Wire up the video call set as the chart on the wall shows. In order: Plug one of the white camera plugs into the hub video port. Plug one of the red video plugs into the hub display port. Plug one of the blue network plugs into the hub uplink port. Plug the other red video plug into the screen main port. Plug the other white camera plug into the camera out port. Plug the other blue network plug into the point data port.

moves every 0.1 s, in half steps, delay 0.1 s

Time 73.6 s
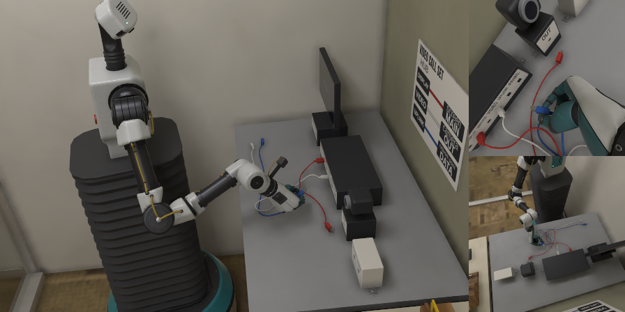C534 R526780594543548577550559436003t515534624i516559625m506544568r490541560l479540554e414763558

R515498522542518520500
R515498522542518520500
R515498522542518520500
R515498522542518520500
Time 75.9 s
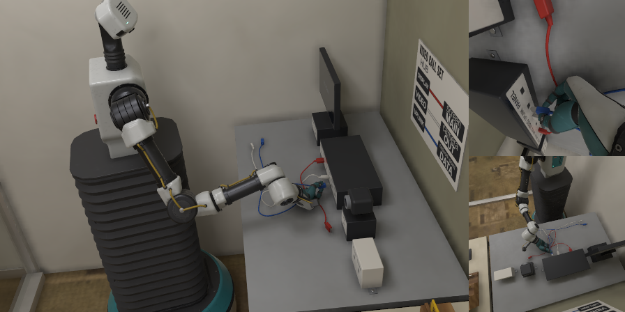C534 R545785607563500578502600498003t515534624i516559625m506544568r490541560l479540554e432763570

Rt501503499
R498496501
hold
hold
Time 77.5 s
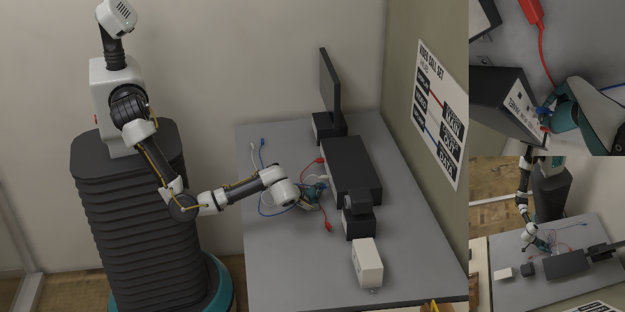C534 R545786607565500576493600506003t515534624i516559625m506544568r490541560l479540554e433762570

R507498502501500502500
R507498502
R507498502
R505498503
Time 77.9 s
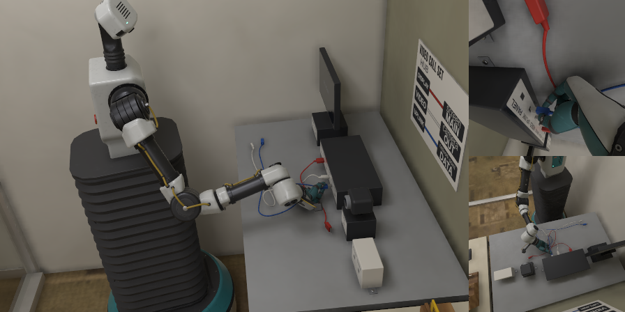C534 R546786607564501576491599506003t515534624i516559625m506544568r490541560l479540554e435762571

Rt500504499i500496499
Rt501505499i501496499m500500499
Rt501506499i501495499m500500498r500501499l500500499
Rt501506498r500501498
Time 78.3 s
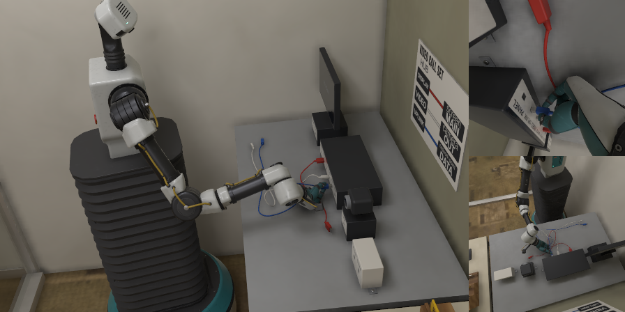C534 R547786607565501576491599506002t515534624i516558625m506544567r490541560l479540554e436762571

Rt501507498i501494498m500500498l500501498
R500496500t501508498i501493498
R501494502t501513496i502488496
R503494501t502519493i503482493m500500499r500500499
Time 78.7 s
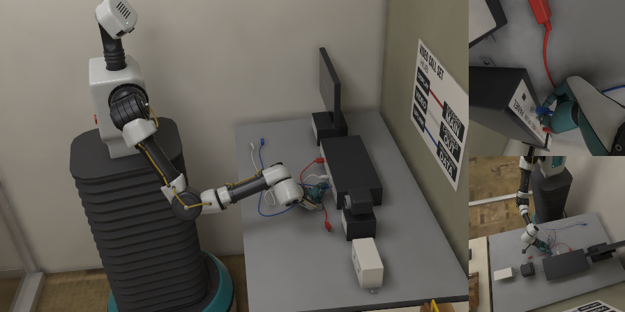C534 R547786607565501576491599506002t515535624i516558625m506544565r490542558l478541552e436762571

R503492503t501512496i501488496m500501498r500501498l500500499
R505490503
R507488502t502514495i503485494
R509488503t502517494i503482493
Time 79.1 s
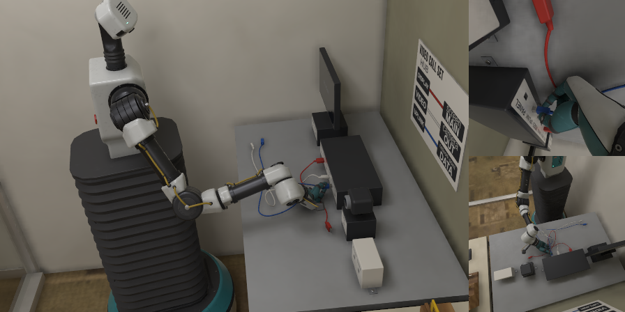C534 R548786607564501576491599506001t515536624i516558625m506545563r490543556l478541551e436762571

R510486505t503520493i504480492
R510486505t503522491i504477490
R512486505t503524490i504474488m500500499
R516484503i502472486
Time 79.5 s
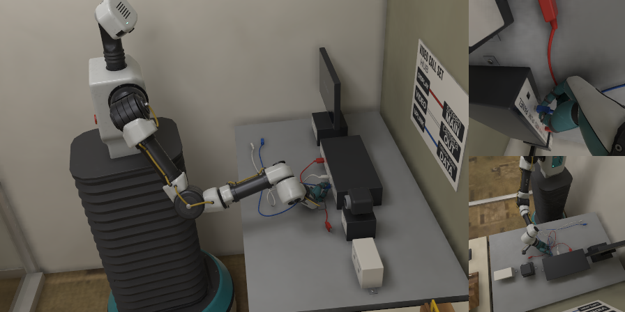C534 R549785607564502577491599506000t515538623i519559626m506545563r490543556l478541551e438761572

R516484505t504523490
R517484507i505472487
R517484507501502496500
hold
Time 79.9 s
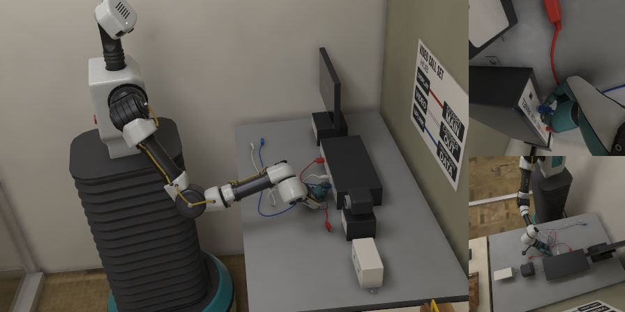C534 R550785606564502577490599505000t513539623i516560626m506545562r490543556l478541551e439761573

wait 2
R511486507
R509486508
R507486508
R509486510
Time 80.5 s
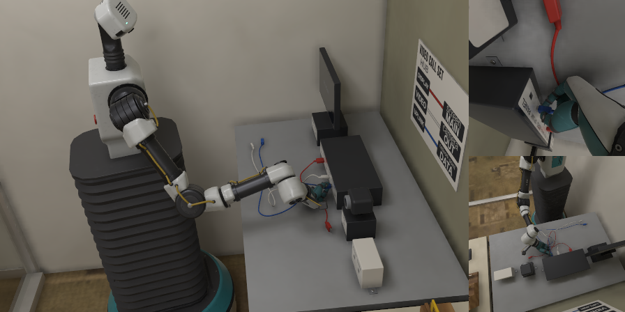C534 R550785606565502576491599505000t513539623i516560626m506545562r490543556l478541551e439761573

Rt505523490
R514486510
R518486509
R518486509
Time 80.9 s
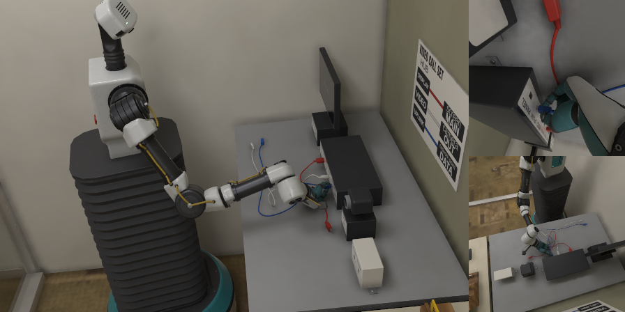C534 R550785607565502576491599505000t513539623i516560626m506545562r490543556l478541551e439761573

R518486509
hold
hold
hold
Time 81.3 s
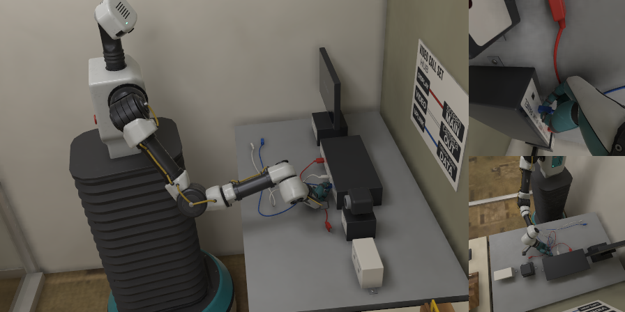C534 R551785607565502576491599505000t512539623i516560626m506545562r490543556l478541551e440760574

R511486507
R509488508
R506490506501500497500
R503492503
R499494503500500500500
R496496501
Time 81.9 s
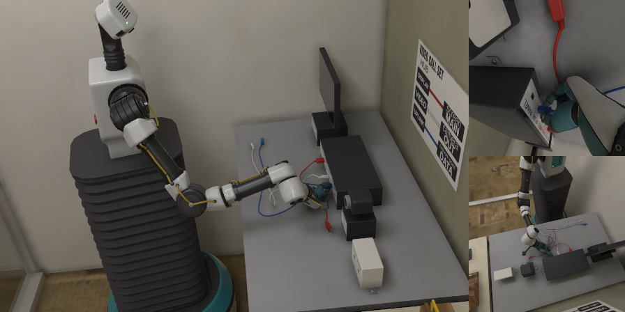C534 R550785607565502576491599506000t513538623i516560626m506545562r490543556l478541551e440760573

R496498501
R494498502
R494498500t504517493i503480492r500500499l500501499
R494498500t502510497i501488496
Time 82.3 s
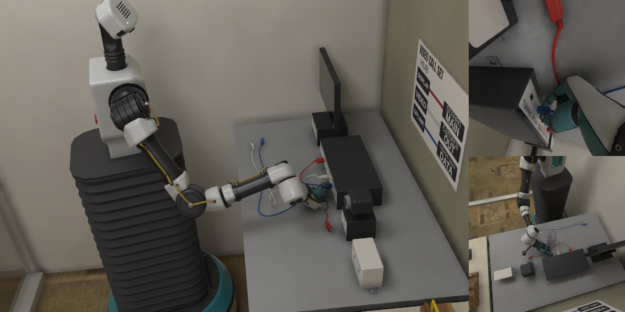C534 R550786607565502576491599506000t514538623i517559626m506545562r490543556l478541551e439761573

Rt502513495i501485494
Rt502517494i501482493
Rt503520492i503480492
Rt503522490i504478490
Rt502518493i503482493
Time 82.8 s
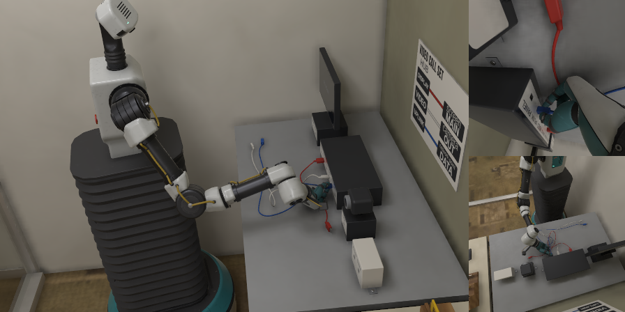C534 R550786607565502576491599506000t514537623i516559625m506545562r490543556l478542550e439761573

Rt500506499i499493498
R496496499t499498501i497501500
Rt500496500i499503500
Rt500495499i499505499
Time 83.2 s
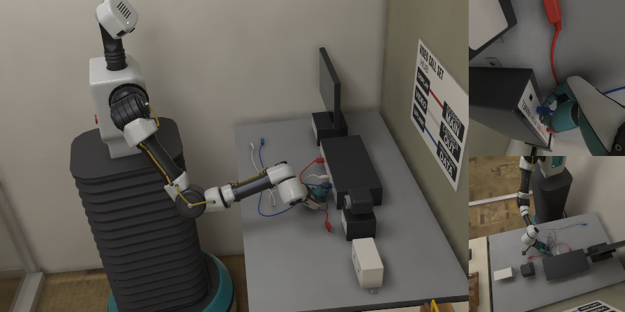C534 R550786606565502576491599506003t513535624i516561626m506545562r490543556l478542550e438761573

Rt501493500i499506499m500499505r500498504l500500503
Ri499506500m500499504r500499504l500499503
Ri499506500m500499507r500498507l501498504
Rl501497505
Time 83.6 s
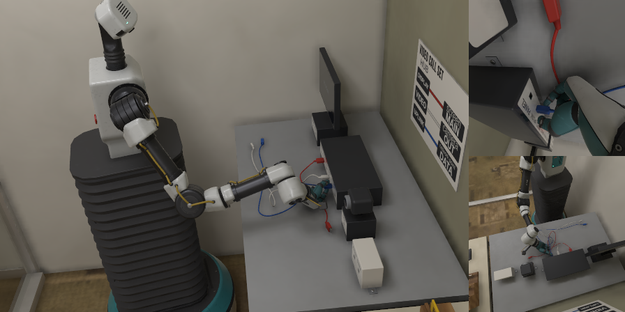C534 R550785606565502576491599505012t514528624i515565625m506544566r490542559l477542553e438761572

R492500496i499504500m500501504r500500504
R489500491m500501503r500500502l501499504
R483500484m500500502r500500502l501500502
R479496479498500501500i499503501m500500502
